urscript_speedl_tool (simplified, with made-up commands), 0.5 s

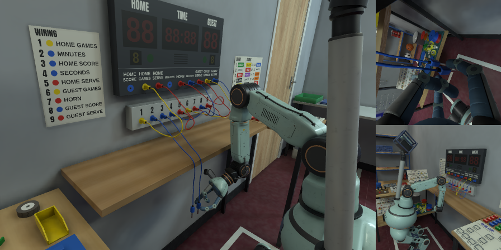R 78 617 774, -77 48 -42, 43 88 21, 38, tips 0 28 102, 23 13 147, -23 13 147. Base. Camera 1262, 1 32 95, 100 -5 0

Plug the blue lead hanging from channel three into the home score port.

speedl(in_tool([0.001, 0.003, 0.004, 0.00, 0.00, 0.00]), a=5)
rq_move(192)
set_thumb([0.000, 0.000, 0.000])
set_index([-0.008, -0.004, -0.001])
set_middle([0.008, -0.004, 0.000])
set_base([0.000, 0.000, 0.000])
